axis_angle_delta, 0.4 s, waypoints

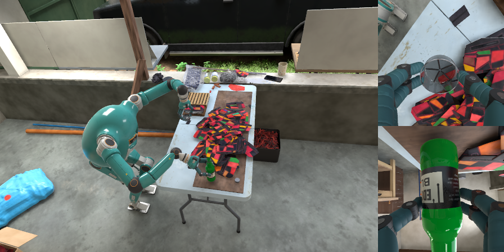R 753 -215 105, 90 -10 -43, 11 99 0, 47, tips 0 -32 145, 12 33 146, -12 31 146. L 504 220 155, 1 0 -100, 77 64 1, 48, tips 0 32 145, 12 -33 146, -12 -34 146. Base. Camera 974 -1140 1312, -24 71 -66, 97 23 -11

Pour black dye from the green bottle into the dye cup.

right position: -0.2 1.7 5.1; rotation: -0.45 -0.16 0.88 4.8; gripper: 3.2; thumb: 0.0 3.1 -1.2; index: 0.0 -2.8 -0.8; middle: 0.0 -2.5 -0.7
left position: 0.0 0.0 0.0; gripper: 3.4; thumb: 0.0 -0.8 -0.2; index: 0.0 0.6 -0.1; middle: 0.0 0.6 -0.1
base: 0.0 0.0 0.0
